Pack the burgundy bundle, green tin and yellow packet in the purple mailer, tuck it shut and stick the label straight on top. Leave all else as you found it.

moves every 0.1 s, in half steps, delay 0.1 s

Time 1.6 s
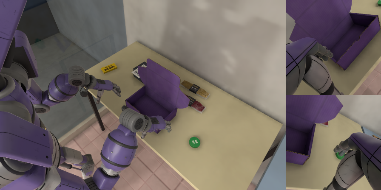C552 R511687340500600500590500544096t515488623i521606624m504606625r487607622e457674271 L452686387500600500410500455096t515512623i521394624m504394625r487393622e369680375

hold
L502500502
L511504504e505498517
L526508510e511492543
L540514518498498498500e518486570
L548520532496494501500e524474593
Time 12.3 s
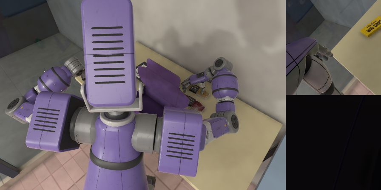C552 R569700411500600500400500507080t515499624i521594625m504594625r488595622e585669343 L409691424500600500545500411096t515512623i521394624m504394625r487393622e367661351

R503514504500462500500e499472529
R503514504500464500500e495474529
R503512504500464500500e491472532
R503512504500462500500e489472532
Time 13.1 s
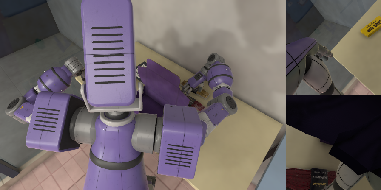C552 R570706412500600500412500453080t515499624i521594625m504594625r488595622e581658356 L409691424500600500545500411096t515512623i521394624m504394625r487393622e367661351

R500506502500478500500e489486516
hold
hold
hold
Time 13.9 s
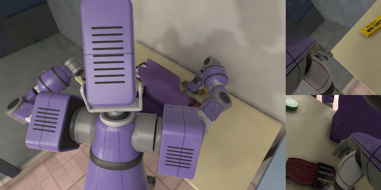C552 R570717412499600500417499445080t515499624i521594625m504594625r488595622e576660360 L409691424500600500545500411096t515512623i521394624m504394625r487393622e367661351

R500542500
R500538500
R500524500500498498500
hold
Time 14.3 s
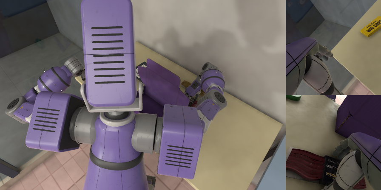C552 R570725412500600500417499445080t515499624i521594625m504594625r488595622e574661361 L409691424500600500545500411096t515512623i521394624m504394625r487393622e367661351

hold
Rt500502500i500497500m500497501r500498500
Rt500505500i500494500m500494501r500495500
Rm500495500
Rt500504500i500494500m500495500r500495500
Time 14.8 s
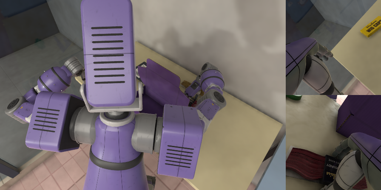C552 R570725412500600500417500444072t515503624i521589625m504591625r488591622e573662361 L409691424500600500545500411096t515512623i521394624m504394625r487393622e367661351

Rt500504500i500494500m500495500r500495500
Rt500504500i500494500m500495500r500501500
Rt500504500i500495500m500495500r500502500
Rt500504500i500495500m500495500
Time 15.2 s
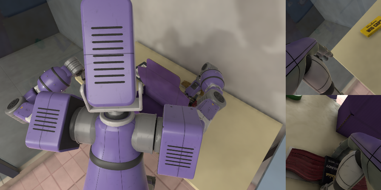C552 R570725412500600500417500444062t515507624i521582625m504587625r488590622e573662361 L409691424500600500545500411096t515512623i521394624m504394625r487393622e367661351

Rt500499500i500495500m500495500
Rt500499500i500495500m500495500
Ri501500500m500495500
Ri500501500m500495500
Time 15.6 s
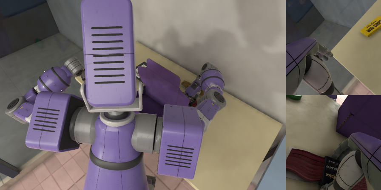C552 R570725412500600500417500444059t515507624i521578625m504583625r487590622e573662361 L409691424500600500545500411096t515512623i521394624m504394625r487393622e367661351

Rt500505500i500497500m500499500
Rt501515499i500491499m500497499r500498500
Rt501525497i500487498m500494499r500497500
Rt501527497i500486498m500492499r500496500
R500494500t501526496i499483497m500489498r500496500
R502456498t501525496i499482497r500496500
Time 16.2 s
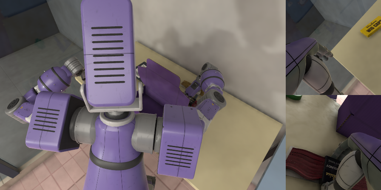C552 R570725412500600500417500444053t515512624i521577625m504582625r488587622e573661361 L409691424500600500545500411096t515512623i521394624m504394625r487393622e367661351

R505418493502504500500m500489498r500496500
R508420488502516500500t501525496
R511448484500528500500
R515468483498536502500
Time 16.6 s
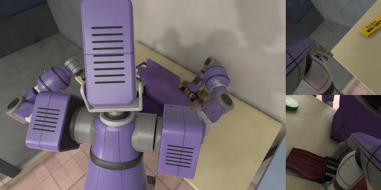C552 R572711411501600501413501451052t516511625i521576625m504580625r487585622e582659354 L409691424500600500545500411096t515512623i521394624m504394625r487393622e367661351

R517474481498538502500e540494452
R517474479500540502500
R518474477500540500500t500526496r500497500
R519474479500538500500
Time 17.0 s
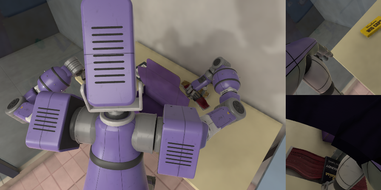C552 R575705406501600500403501477052t516511625i521576625m503580625r487584622e591658343 L409691424500600500545500411096t515512623i521394624m504394625r487393622e367661351

R519474479500538502500
R519474479500538502500
R518474477500538500500
R518474477500540500500t499527495
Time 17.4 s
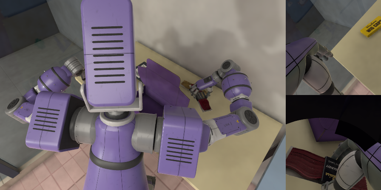C552 R579700402500600500400500506052t516511625i521576625m503580625r487584622e597656331 L409691424500600500545500411096t515512623i521394624m504394625r487393622e367661351

R518474477500538502500
R521474478500538502500
R517476479500536500500
R510484486500524500500
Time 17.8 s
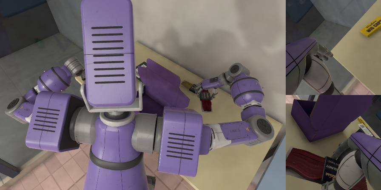C552 R583695398500600500405500530052t515511625i521576625m503580625r487584622e601652321 L409691424500600500545500411096t515512623i521394624m504394625r487393622e367661351

hold
hold
hold
hold
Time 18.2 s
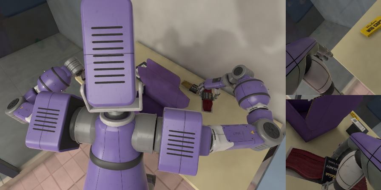C552 R584693396500600500408500540051t515511625i521576625m503580625r487584622e603649317 L409691424500600500545500411096t515512623i521394624m504394625r487393622e367661351

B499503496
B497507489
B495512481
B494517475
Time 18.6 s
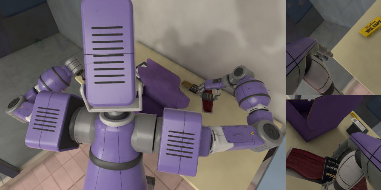C552 R584693393500600500409500542051t515511625i521576625m503580625r487584622e601649313 L410691425500600500544500410096t515512623i521394624m504394625r487393622e366661353

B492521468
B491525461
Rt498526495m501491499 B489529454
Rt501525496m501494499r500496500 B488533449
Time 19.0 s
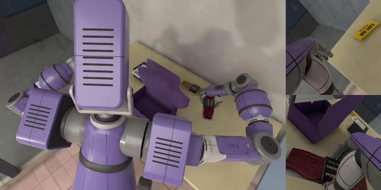C552 R584693380500600500414500551036t514522624i520570625m504574624r487582622e591649297 L414690429500600500534500406096t515512623i521394624m504394625r487393622e363661363

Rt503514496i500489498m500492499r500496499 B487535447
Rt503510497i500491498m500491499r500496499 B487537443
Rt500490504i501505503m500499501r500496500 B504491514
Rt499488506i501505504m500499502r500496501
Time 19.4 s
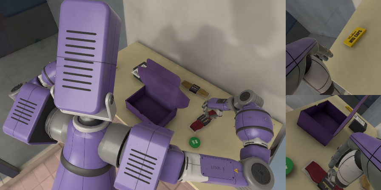C552 R581693362500600500422500562003t516542619i520554622m504566623r487578621e579649280 L419691434500600500521500402096t515512623i521394624m504394625r487393622e360661374

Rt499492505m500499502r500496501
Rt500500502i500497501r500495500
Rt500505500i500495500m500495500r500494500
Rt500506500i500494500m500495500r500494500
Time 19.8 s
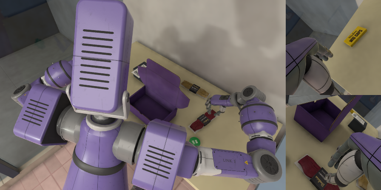C552 R585694371499600500418499557015t515531625i521559626m504564625r487573622e587649290 L419690431499600500528500404096t515512623i521394624m504394625r487393622e362661368

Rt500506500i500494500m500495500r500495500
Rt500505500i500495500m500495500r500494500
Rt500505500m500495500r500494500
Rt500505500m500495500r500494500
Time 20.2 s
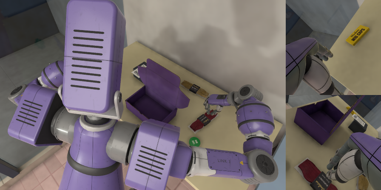C552 R583693371500600500418500557002t515538625i521553626m504558625r487566622e586649289 L417690431499600500527500404096t515512623i521394624m504394625r487393622e361661368

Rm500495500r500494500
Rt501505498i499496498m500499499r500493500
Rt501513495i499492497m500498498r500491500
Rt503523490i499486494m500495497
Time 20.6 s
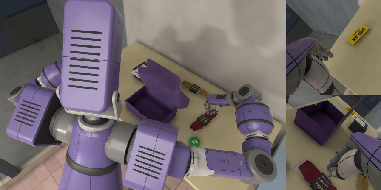C552 R582693371500600500418500557000t515542625i521552626m504553625r487556622e586649289 L416691431500600500527500404096t515512623i521394624m504394625r487393622e361661368

Rt504526488i498484493m500494497
Rt503519492i498488495m500497499r500501500
Rt501495501i497506501m500510503r499518504
Rt497458506i498539505m498539504r498542503
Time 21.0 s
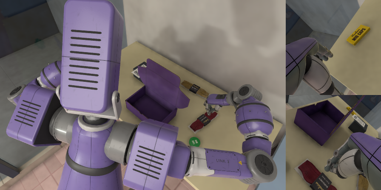C552 R582693371500600500418500557000t515552621i525546624m504552624r487551622e586649289 L416691431500600500527500404096t515512623i521394624m504394625r487393622e361661368

Rt496443504i502552502m498552501r499544500
Rt502454501i501544498m501539498r502529497
Rt503470495i498522495r502513498
Ri497511496m502505498r501509497
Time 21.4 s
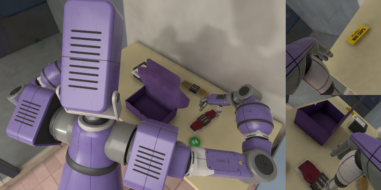C552 R582693370500600500418500557081t512502626i524595627m502601627r486597624e586649289 L416691431500600500527500404096t515512623i521394624m504394625r487393622e361661368

Rr500507498
hold
hold
hold
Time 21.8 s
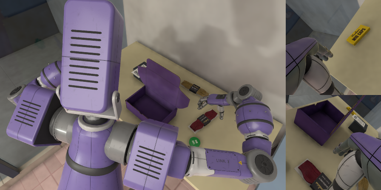C552 R582693370500600500418500557096t515487623i521602625m504606625r487607622e586649289 L416691431500600500527500404096t515512623i521394624m504394625r487393622e361661368

hold
hold
hold
hold
hold
hold
hold
hold
hold
hold
hold
hold
hold
hold
hold
hold
hold
hold
hold
hold
hold
Ri500504499
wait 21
R502532512500514500500t500511502i500492501m500494500r500494500
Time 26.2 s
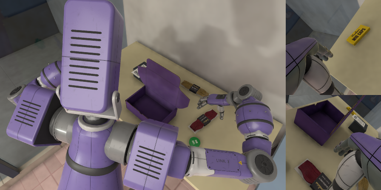C552 R582693370500600500418500557096t515487622i521606624m504606625r487607622e586649289 L416691431500600500527500404096t515512623i521394624m504394625r487393622e361661368

R504564524500526500500m500488500r500489500
R505582530500532500500t500510501i500493500m500494500r500490500
R507576527502532500500t500504500i500496500m500495500r500495500
R504570522502526500500t500506501i500496501r500498500
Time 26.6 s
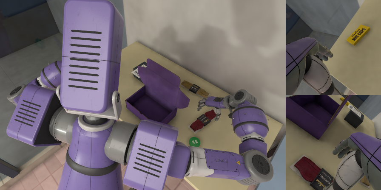C552 R583704374500600500427500569084t515498624i521597625m504597625r487597622e585653290 L416691431500600500527500404096t515512623i521394624m504394625r487393622e361661368

R503564516500518500500t501500500i500498500
R502552510500510498500t500499500
R501546504
R500544500
